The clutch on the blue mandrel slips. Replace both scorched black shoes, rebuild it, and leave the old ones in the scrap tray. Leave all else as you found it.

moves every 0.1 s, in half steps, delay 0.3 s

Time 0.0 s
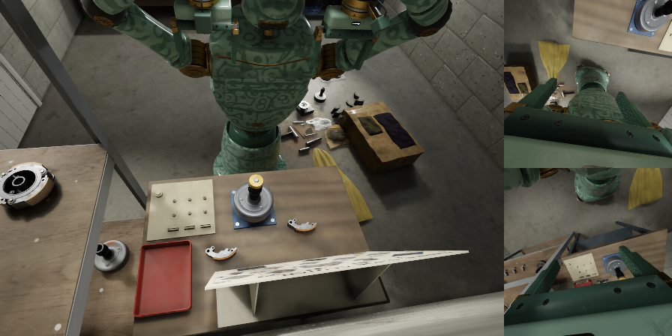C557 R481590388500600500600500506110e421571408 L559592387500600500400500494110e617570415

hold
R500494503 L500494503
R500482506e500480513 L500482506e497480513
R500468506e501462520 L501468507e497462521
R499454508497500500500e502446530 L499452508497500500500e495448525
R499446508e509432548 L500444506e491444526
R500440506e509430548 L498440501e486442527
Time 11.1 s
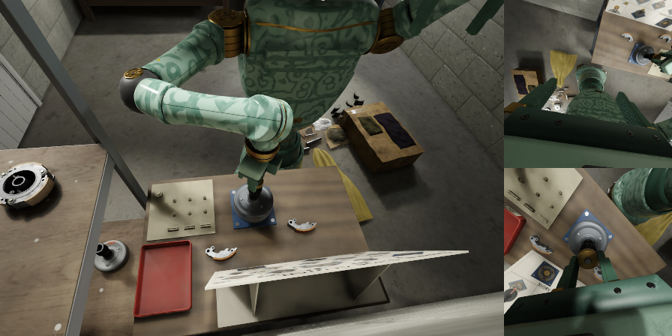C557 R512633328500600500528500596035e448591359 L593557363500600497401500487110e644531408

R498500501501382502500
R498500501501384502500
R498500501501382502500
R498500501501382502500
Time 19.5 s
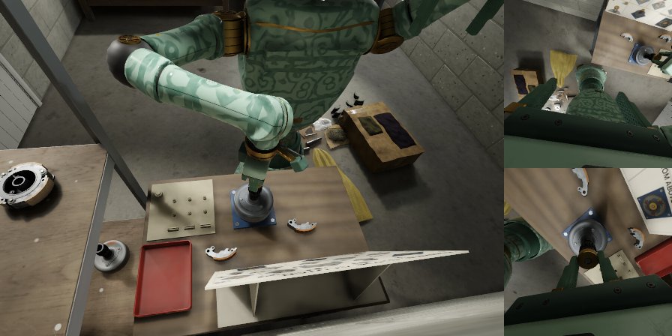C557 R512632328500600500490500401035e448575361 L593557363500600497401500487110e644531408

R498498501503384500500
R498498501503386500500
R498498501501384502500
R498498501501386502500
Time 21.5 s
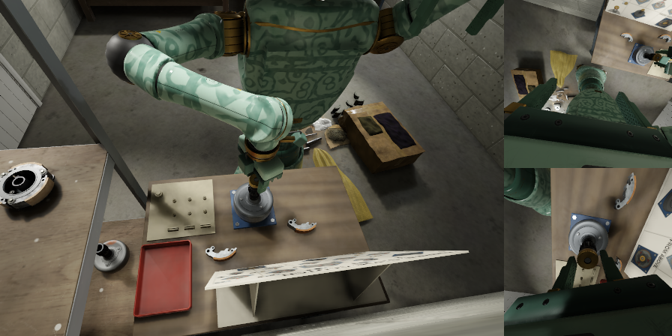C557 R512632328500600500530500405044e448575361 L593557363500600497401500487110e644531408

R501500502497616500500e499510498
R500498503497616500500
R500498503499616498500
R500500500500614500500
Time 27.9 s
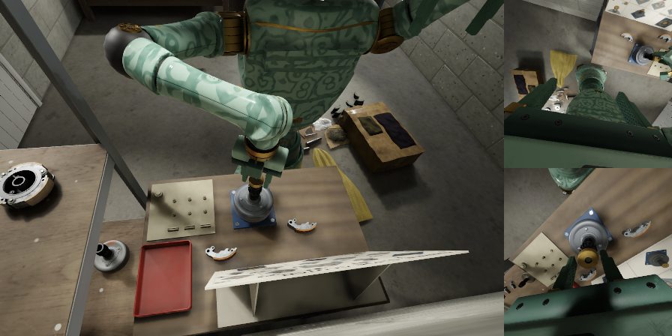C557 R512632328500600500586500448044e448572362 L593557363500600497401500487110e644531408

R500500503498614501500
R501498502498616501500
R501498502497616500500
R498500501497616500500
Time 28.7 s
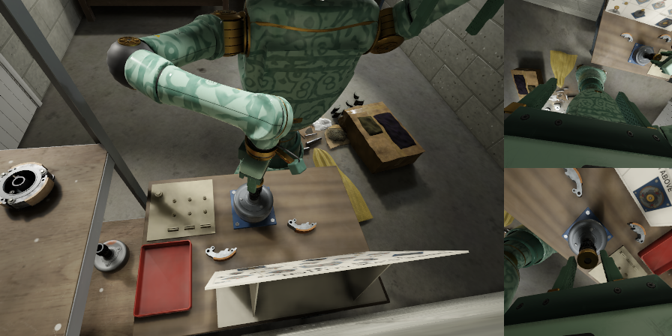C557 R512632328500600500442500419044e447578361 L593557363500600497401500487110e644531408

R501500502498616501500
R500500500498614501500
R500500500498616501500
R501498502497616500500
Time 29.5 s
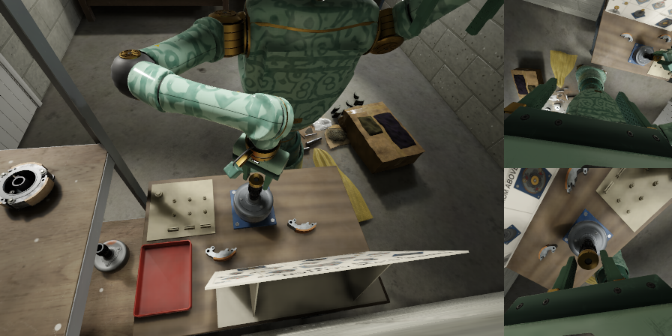C557 R512632328500600500424500565044e447584359 L593557363500600497401500487110e644531408

R501498502498616501500
R500498503500616500500
R500500503499616498500
R500500500498616501500
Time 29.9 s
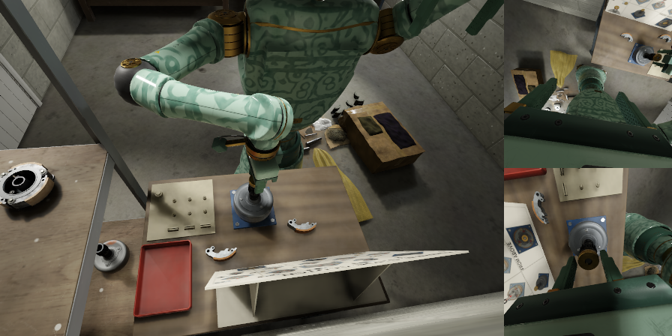C557 R512632328500600500496500600044e448588359 L593557363500600497401500487110e644531408

R500500500498606501500
R500500500500568500500
R500500503500526500500
hold
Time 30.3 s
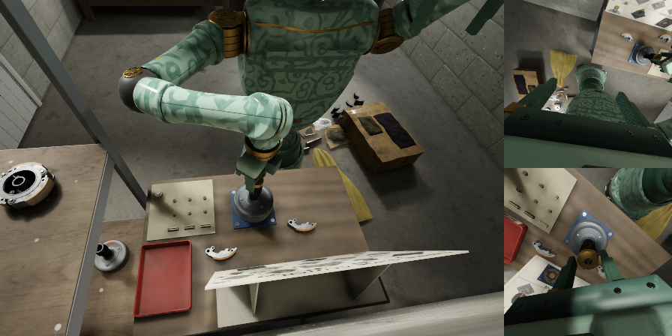C557 R512632328500600500571500571044e448593358 L593557363500600497401500487110e644531408

R501498502500500500460
R500498500500498500460
R500498500500498500461
hold
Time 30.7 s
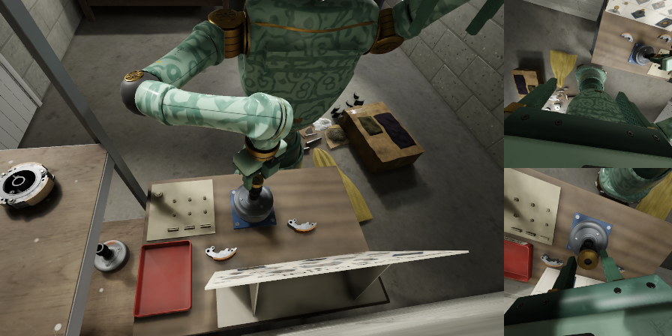C557 R512632328500600500579500562039e448594358 L593557363500600497401500487110e644531408

R500498500500492500500
R500498500500454500500
R500498500500412500500
R500498500500390500500
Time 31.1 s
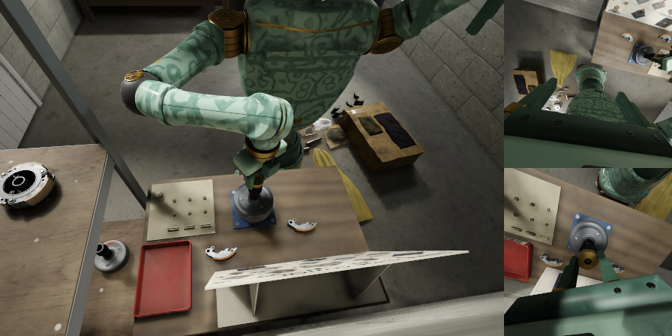C557 R512632328500600500577500564035e448593358 L593557363500600497401500487110e644531408

R500498500502386499500
R498498501502384499500
R498498501503384500500
R498498501503384500500
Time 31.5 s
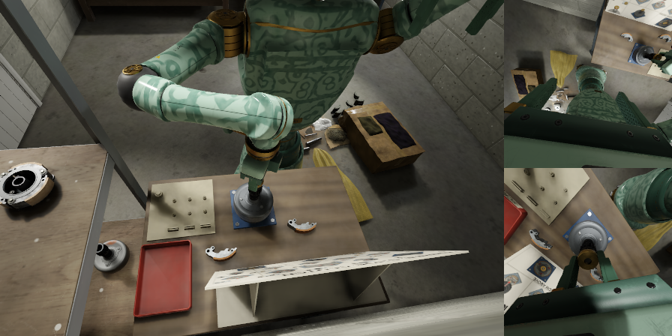C557 R512632328500600500518500598035e448589359 L593557363500600497401500487110e644531408

R500498500503384500500
R500498500501384502500
R498498501501386502500
R498498501501386502500
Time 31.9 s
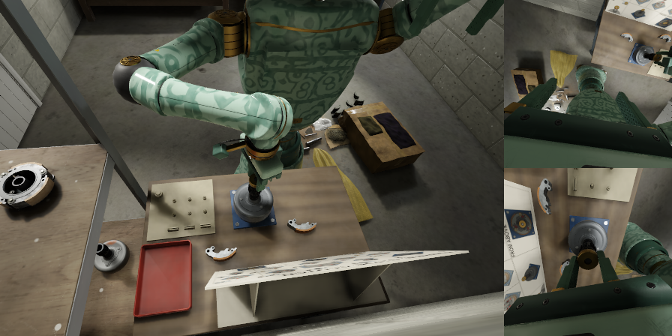C557 R512632328501600500439500579035e447585359 L593557363500600497401500487110e644531408

R498498501501386502500
R498498501501384502500
R498498501501384502500
R498498501501384502500
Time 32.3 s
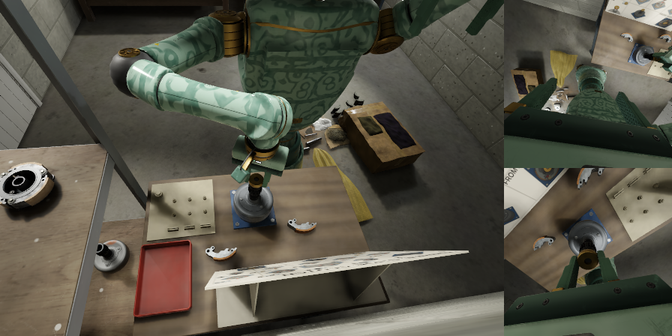C557 R512632328501600500400501509035e447581360 L593557363500600497401500487110e644531408

R498498501501386502500
R498498501501384502500
R498498501501384502500
R498498501501386502500
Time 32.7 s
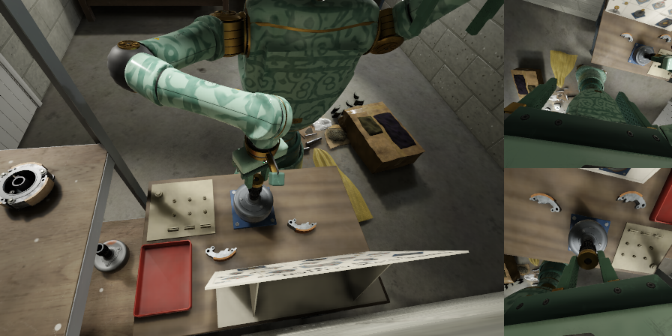C557 R512632328501600500426500433035e447578361 L593557363500600497401500487110e644531408

R498498501501384502500
R498498501501384502500
R498498501503384500500
R497498500503384500500
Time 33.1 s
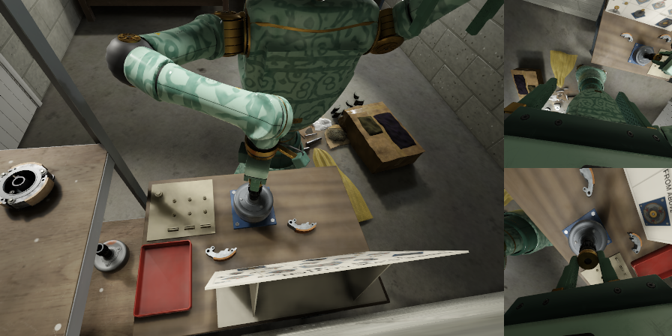C557 R512632328500600500500500400035e448575361 L593557363500600497401500487110e644531408

R497498500501384502500
R497498500501386502500
R497498500501386502500
R497498500501384502500
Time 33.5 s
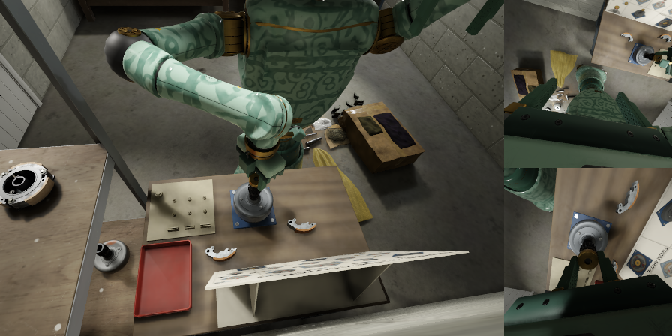C557 R512632328501600499574499433035e448573362 L593557363500600497401500487110e644531408

R497498500501392502500
R497498500501432502500
R497498500501472502500
hold
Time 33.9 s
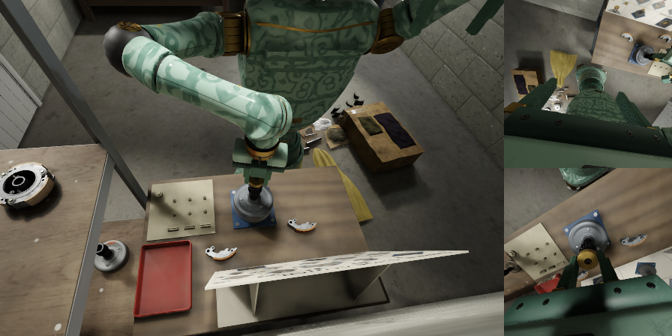C557 R512632328501600500600499507035e448571362 L593557363500600497401500487110e644531408

hold
R497498500500550503514
R497498500500598503509
R500500500498618501500
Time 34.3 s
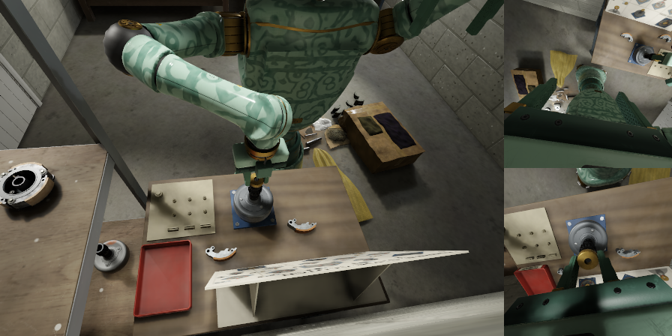C557 R512632328501600500598499520035e448570362 L593557363500600497401500487110e644531408

R501500502498620501500
R501500502498620501500
R501498502498620501500
R498498501497620500500e497506500
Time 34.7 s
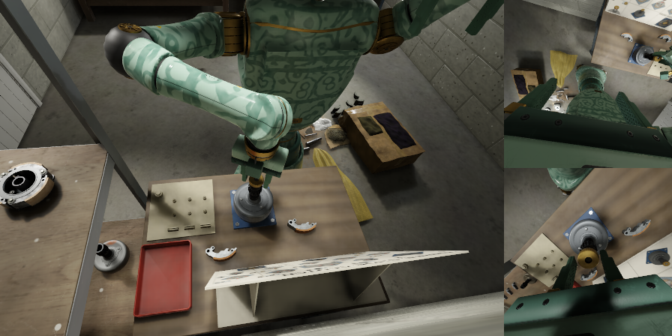C557 R512632328500600500585500447044e448572362 L593557363500600497401500487110e644531408

R498500501497620500500
R498500501497620500500
R501500502499620498500
R501498502500620500500
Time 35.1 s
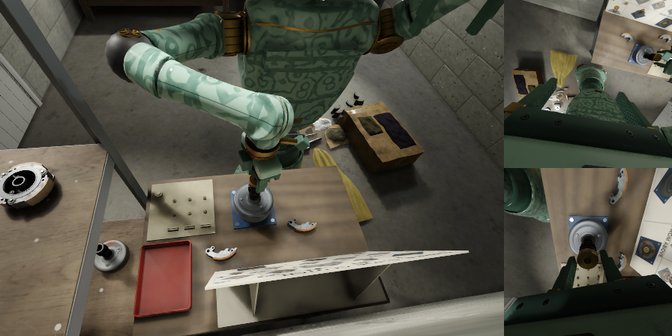C557 R512632328500600500515500401044e448574361 L593557363500600497401500487110e644531408

R500498500498622501500
R501500502498620501500
R501500502497618500500
R498500501497618500500
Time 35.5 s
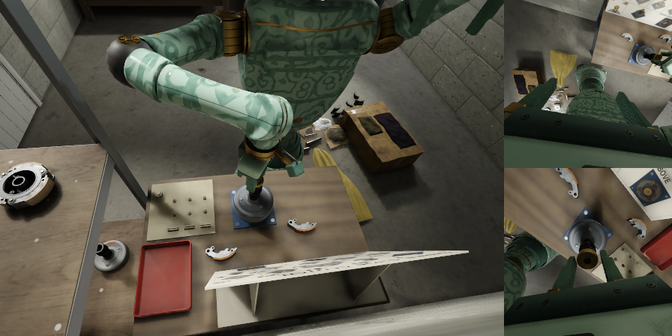C557 R512632328500600500434500425044e448577360 L593557363500600497401500487110e644531408

R498498501498620501500
R501500502500620500500
R503500500500620500500
R500500500498620501500
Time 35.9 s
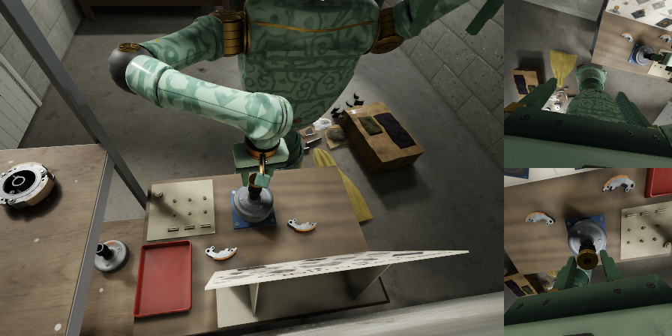C557 R512632328500600500400500501044e447581360 L593557363500600497401500487110e644531408

R498498501498618501500
R500498503498620501500e499512498
R501500502498612501460
R501500502500574500460
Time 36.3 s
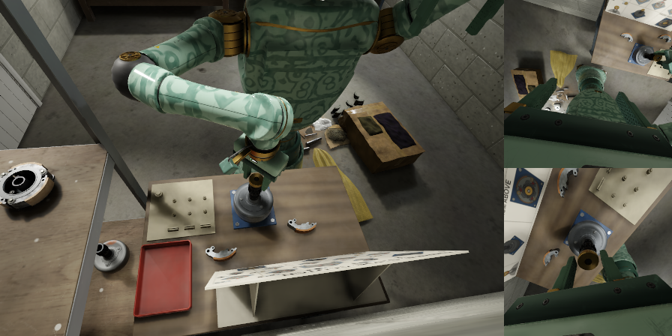C557 R512632328500600500436500576044e447585359 L593557363500600497401500487110e644531408

R500498500500528500464
hold
R500498500500490500500
R500498500500450500500
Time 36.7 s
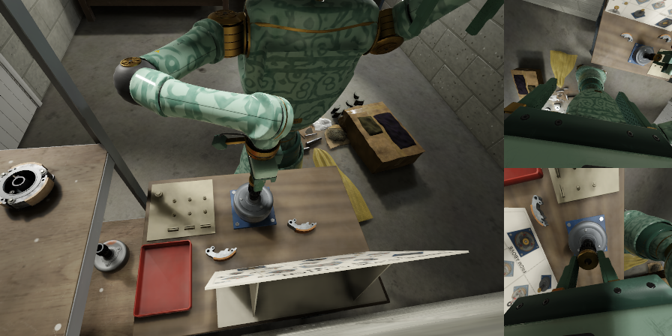C557 R512632328500600500484500599035e447587359 L593557363500600497401500487110e644531408

R500498500500406500500
R500498500502382499500
R500498500502378499500
R498498501502378499500
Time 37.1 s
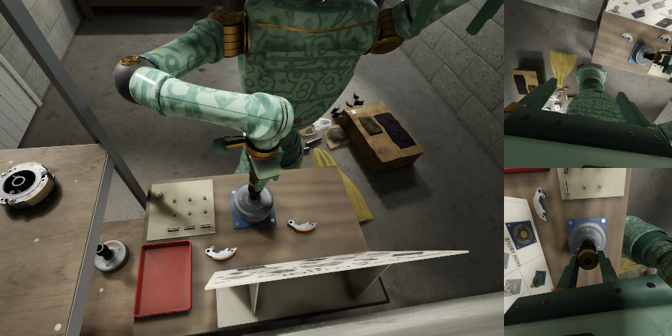C557 R512632328500600500452500588035e447585359 L593557363500600497401500487110e644531408

R498498501503376500500
R498498501501376502500
R498498501501376502500
R498498501501376502500
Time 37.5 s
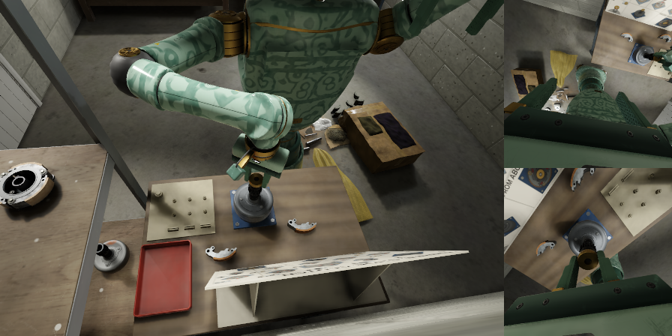C557 R512632328500600500402500519035e447581360 L593557363500600497401500487110e644531408

R498498501501376502500
R498498501503376500500
R498498501503378500500
R498498501503376500500
